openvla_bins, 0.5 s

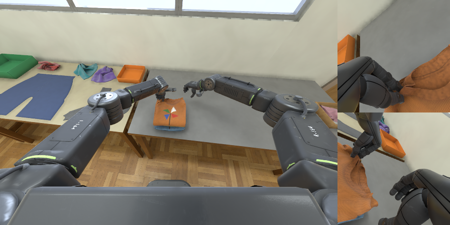R 129 -122 731, -10 49 87, -66 -69 31, 41, tips 12 12 104, 18 66 105, 3 66 105, -10 67 102, -23 68 92. L -41 -92 782, 2 71 71, 12 70 -70, 0, tips 13 -31 106, 20 -42 105, 2 -41 106, -11 -38 102, -23 -40 92. Base. Head 0 54. Camera 1461, 0 -58 -82

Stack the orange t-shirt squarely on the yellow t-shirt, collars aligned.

128 128 128 128 128 128 132 128 128 128 128 128 128 128 128 128 128 128 128 128 128 128 126 118 134 135 132 135 0 128 128 128 128 128 128 128 128 128 128 128 128 128 128 128 128 128 128 128 128
